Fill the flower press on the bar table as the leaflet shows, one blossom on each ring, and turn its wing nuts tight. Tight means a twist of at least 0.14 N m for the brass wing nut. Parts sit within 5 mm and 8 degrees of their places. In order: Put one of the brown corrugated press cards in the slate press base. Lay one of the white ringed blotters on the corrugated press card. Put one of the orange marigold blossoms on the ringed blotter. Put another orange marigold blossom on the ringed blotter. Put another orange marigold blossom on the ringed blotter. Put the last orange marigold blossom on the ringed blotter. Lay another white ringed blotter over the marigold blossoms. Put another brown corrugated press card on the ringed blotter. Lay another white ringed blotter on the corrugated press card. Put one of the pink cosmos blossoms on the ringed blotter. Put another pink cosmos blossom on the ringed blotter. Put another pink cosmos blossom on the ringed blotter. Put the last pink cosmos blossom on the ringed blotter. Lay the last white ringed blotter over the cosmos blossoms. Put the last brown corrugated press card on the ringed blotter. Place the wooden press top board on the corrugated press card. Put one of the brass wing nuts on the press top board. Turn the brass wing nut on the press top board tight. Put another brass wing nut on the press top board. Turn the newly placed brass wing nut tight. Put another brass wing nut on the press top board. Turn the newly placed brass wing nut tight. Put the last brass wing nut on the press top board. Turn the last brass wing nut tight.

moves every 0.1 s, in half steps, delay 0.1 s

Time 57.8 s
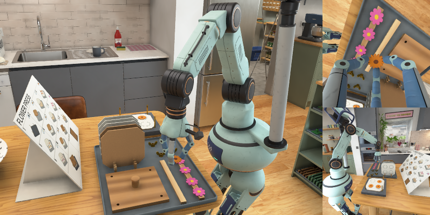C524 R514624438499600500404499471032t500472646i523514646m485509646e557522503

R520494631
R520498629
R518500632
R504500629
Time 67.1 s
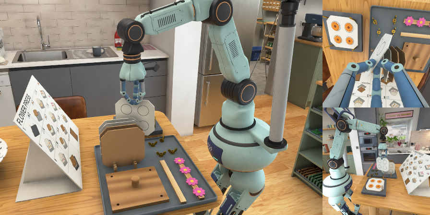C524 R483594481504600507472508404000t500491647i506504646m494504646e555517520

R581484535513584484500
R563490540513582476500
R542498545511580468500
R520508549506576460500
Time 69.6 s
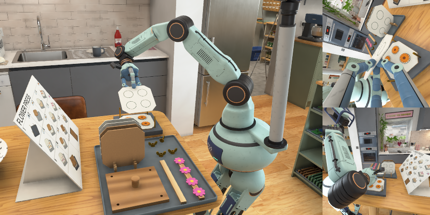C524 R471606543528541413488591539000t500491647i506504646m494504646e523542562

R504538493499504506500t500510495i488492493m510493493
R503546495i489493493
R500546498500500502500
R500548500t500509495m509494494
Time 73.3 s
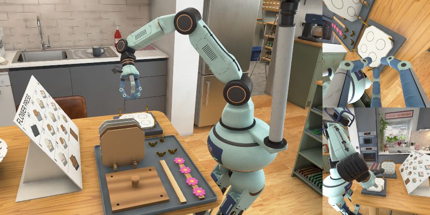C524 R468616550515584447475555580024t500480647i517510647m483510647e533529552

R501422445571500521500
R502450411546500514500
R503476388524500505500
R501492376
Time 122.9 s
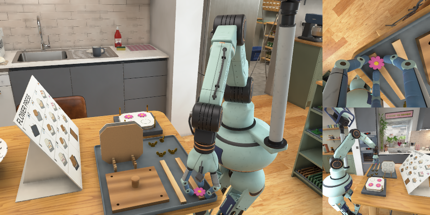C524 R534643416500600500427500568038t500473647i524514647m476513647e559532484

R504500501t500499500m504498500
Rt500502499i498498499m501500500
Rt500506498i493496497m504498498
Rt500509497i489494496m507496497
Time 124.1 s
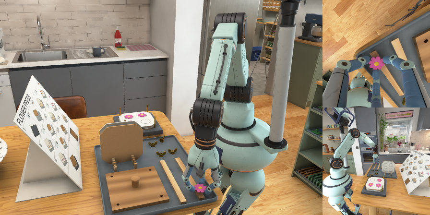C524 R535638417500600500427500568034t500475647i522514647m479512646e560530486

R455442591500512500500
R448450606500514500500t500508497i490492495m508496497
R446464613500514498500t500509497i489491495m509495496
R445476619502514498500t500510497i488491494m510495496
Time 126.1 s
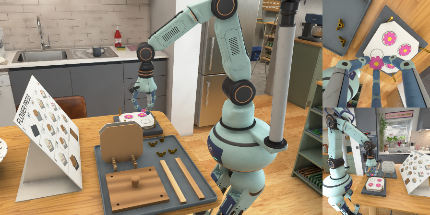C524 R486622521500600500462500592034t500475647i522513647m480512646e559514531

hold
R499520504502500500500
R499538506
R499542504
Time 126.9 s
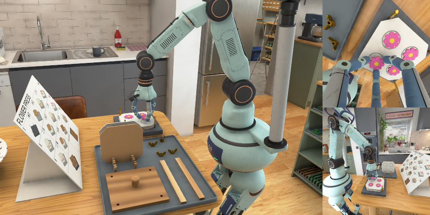C524 R486632521500600501462499592034t500475647i522513647m479512646e553517530

Rt500499500i501501500m499501500
R500500500t500497500i502501500m497502500
Rt500495500i504502500m495503500
Rm496502500
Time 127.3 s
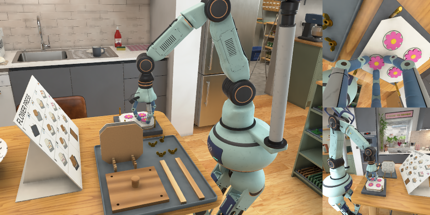C524 R486634522500600501462500592038t500472647i524514647m478513646e553517530

Rm497502500
Rm498501500
hold
hold
R500478500
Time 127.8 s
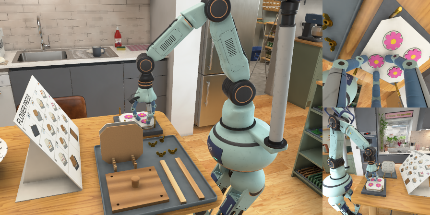C524 R486634522500600501462500592046t500469647i527516647m474515646e553517530

R500456500
R502448500
R500452500
R498472500
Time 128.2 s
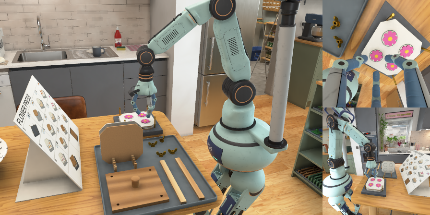C524 R486625522500600501462499592046t500469647i527516647m473515646e557515531

hold
R500500500
hold
hold
hold
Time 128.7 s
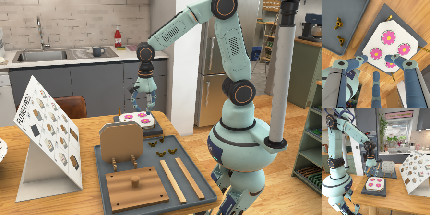C524 R486622522500600501462499592046t500469647i527516647m473515646e559514531

R498488498500488500500t500506500i494496499m505497500
R499474496500472500500t500502500i497498499m502499500
R499460496500456500500t500505498i493496497m506497498
R497446493500442500500t500505500i496498500m504498500
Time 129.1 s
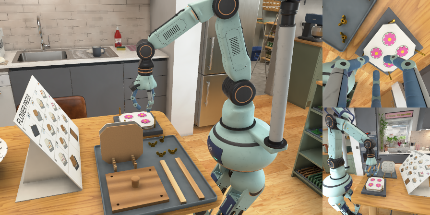C524 R486618521500600501449499586039t500472647i524514646m476514646e560514531

R496432491498428500500
R495424487498412498500t500503501m502499501
R490436467500402498500t500504500i497498500m503498500
R483454443500396498500t500502499i497498499
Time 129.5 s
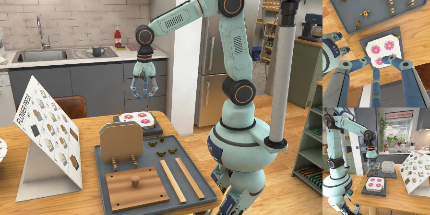C524 R485603518500600500409500542031t500477647i520512647m480512646e565512532

R473478423498396498500t500506498i493496497m507496497
R470496410498394500500t500501500i499499500m501499500
R469502404498392500500t500504499i496498498m504498498
R469502404498392500500t500499501i501501501m500500501
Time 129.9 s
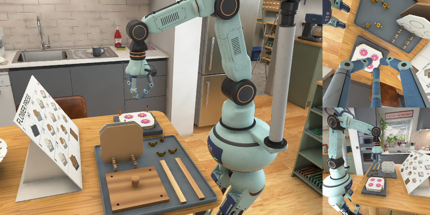C524 R478599498500600501411501455021t500481646i516509645m484509645e557515526

R469502402498392500500t500503499i496498499m504498499
R469502404498394500500t500499501i501500501m499501501
R472502410498398500500t500498501i502501502m498501502
R474502417498408500500m497502502
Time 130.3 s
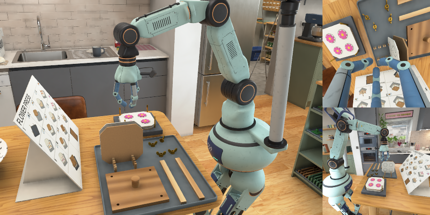C524 R472599479501600501462501407018t500482646i515508645m485509645e549520519

R478500430498422500500i502501501m498501501
R482500441498434500500
R486502458498452500500
R492502472498466502500
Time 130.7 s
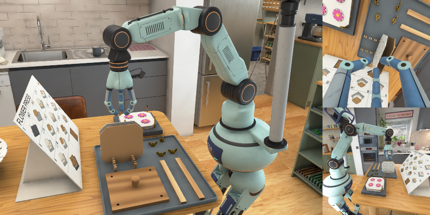C524 R467599464501600501520501402024t500480647i517510647m483510647e540528509

R495500485498482502500
hold
R500500500500500500500
hold
hold
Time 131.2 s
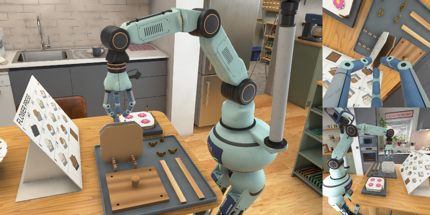C524 R466599462500600500529500404024t500480647i517510647m483510647e539529508

hold
R502514502
R503530505500498500500
R503536505
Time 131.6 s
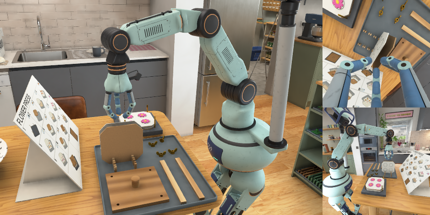C524 R467602462500600501529500404024t500480647i517510647m483510647e539529508

R502534502t500505500i496498500m504497500
R502530500
R500528500t500505500i496498500m505497500
R500516500t500505500i496497500m505498500
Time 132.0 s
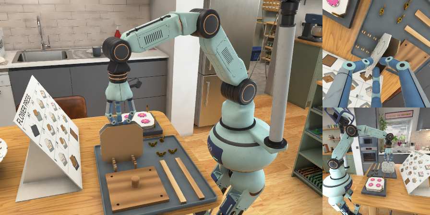C524 R467609463500600501529500404017t500484647i514508647m486508647e539529508

R500506500t500505500i496497500m505498500
Rt500505500i496497500m505497500
Rt500505500i495498500m505497500
Rt500501500i495498500m505497500
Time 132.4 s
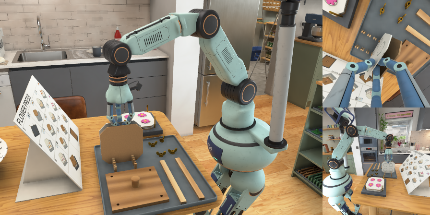C524 R467610463500600501529500404006t500489647i510506647m491506647e539529508

Rt500501499i499499499m504497499
R500500500t500505497i495496497m506495496
Rt500511495i491494494m510493493
Rt500513494i488492492m512492491
Rt500512494
R500496500t500512494m511491492
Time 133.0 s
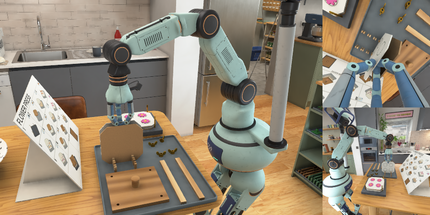C524 R467610463500600501529500404001t500491647i507505646m495505646e539529508

R500478500i489492493
R502458500498502500500
R517444508500514500500
R533440517500530500500
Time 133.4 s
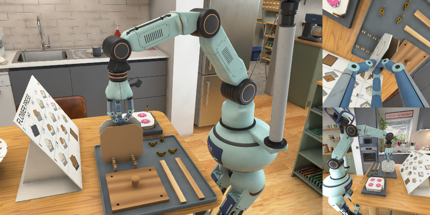C524 R468604463500600500527500404000t500491647i507505646m495504646e541527510

R557452530502552500500
R577464540502570498500i490491493m510490492
R584470546503578496500
R580474547505582495500
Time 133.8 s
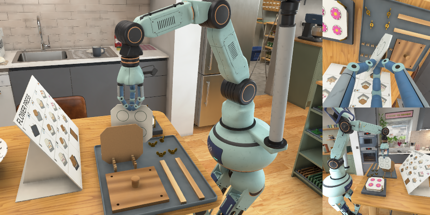C524 R481594470500600501485501401000t500491647i507504646m495504646e555518518

R567478551506582489500
R550484553506578483500
R530492561506578473500
R511500564505574466500
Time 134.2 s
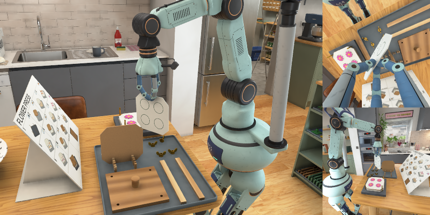C524 R495590482510599501431508428000t500491647i507504646m495504646e562514525

R491506565504570460500
R479512571501568453500i491490493m509489493
R471514572500566451500
R471516572502566451500
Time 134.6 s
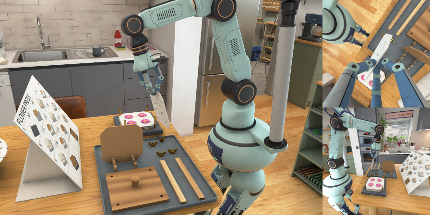C524 R494591496539591489410535473000t500491647i507504646m495504646e550518527

R473516572502564451500
R473518572500566453500
R471520574499566455500
R470520577497564454500
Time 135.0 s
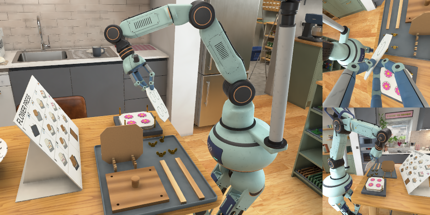C524 R488594511557573463426566515000t500491647i507504646m495504646e535527536

R464526585493568456500
R457532587489568463500
R454538586488566471500
R453538580486560477500
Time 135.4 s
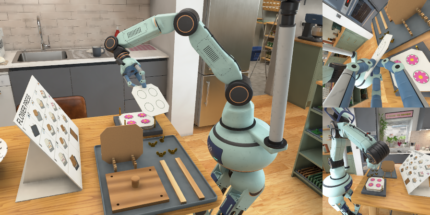C524 R481599527552554434460584537000t500490647i507504646m495504646e527534548

R457534569487550483500t500513493i492491494m508489493
R467526550489536492500
R483514525495520497500
R494506507
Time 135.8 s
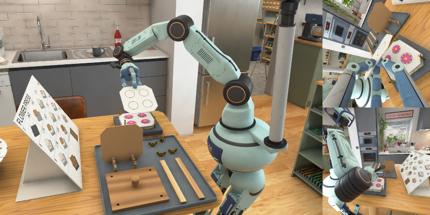C524 R471606541530541414487591539000t500491647i507504646m495504646e523541561

hold
hold
hold
R503520496502500502500i493491495m506489494
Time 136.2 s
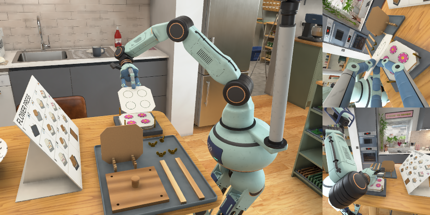C524 R471606542527540413488592539000t500491647i507504646m495504646e523542562

R504540493t500512493i494492495m505490494
R503548495t500512494i495492496m505491495
R500550500t500511494m504491496
R500548502i496493496
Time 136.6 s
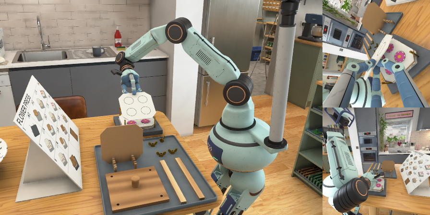C524 R471615541527541413487591539000t500490647i507504646m494504646e521544563

R500546502m504492496
R499544504
R496540507t500509496i491495495m509494494
R496538509
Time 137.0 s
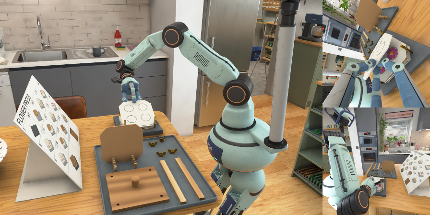C524 R471626543527541413487591539001t500490647i507504646m494504646e517550565

R498538508
R499536506
R497532505t500508496i492494495
R497520504t500504497i495496496m504495496
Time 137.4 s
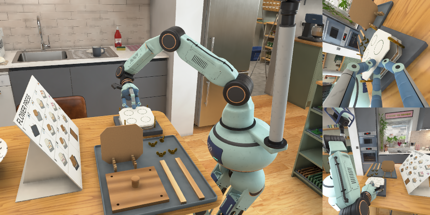C524 R470633544527541413487591539001t500491647i507505646m495505646e515554567

R500510502t500498499i502500499m497500499
Rt500494500i506503500m492503500
Rt500494500i507504501m492504501
R497502505t500495500i508504501m491505501
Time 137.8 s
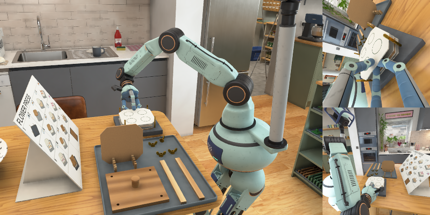C524 R470635544527541413487591539006t500486647i508505645m492505645e514556567

R495500513i507504502m492505502
R494500519t500499500i506504502
R493500523t500501500m496504502
R493496523
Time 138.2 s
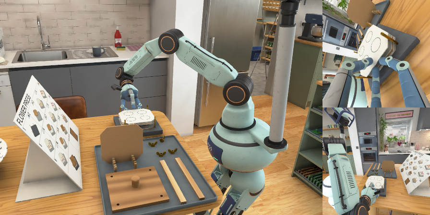C524 R469635548527541413487591539021t500483646i516509647m483509647e514558569

R494488519i498500500m502500500
R496482511i497499499m503498499
R499480504i497498499
R500486502
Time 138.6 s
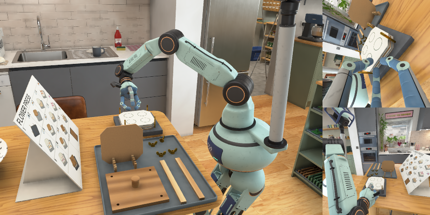C524 R468631551527541413487591539018t500484646i515509647m485509647e514557570

Ri499499500
hold
hold
R500480498507500504500t500496500i503502500m497502500
R501462496517500508500
